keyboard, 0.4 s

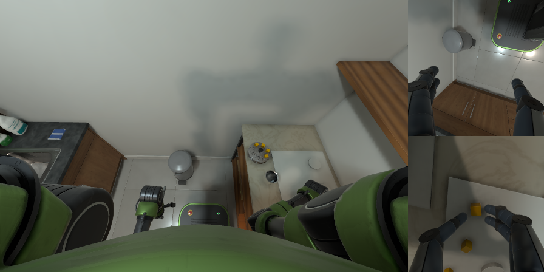R 541 946 60, -1 100 3, -28 -3 96, 30, tips 0 -24 145, 12 23 147, -12 23 147. L -228 869 81, -8 96 28, 4 28 -96, 126, tips 0 75 145, 12 -74 147, -12 -74 147. Base. Camera 1821, 0 87 50, 100 0 0

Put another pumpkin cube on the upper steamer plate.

R> f13 w1
